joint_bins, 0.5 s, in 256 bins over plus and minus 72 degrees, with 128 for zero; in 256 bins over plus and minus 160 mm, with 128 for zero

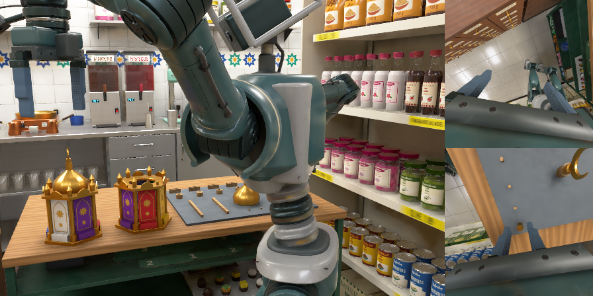R joints 73 128 -118 89 105 -49 -85, 21 -666 76, 0 1 -100, 60 -80 0, 34. L joints 9 124 20 109 133 -102 28, 305 359 484, 0 0 -100, 0 -100 0, 110. Torso joints 439. Base. Camera -164 897 538, 31 -93 -19, -95 -32 -1

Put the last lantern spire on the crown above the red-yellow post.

131 128 125 123 130 128 121 78 128 128 128 128 128 128 128 255 128 128 128 128
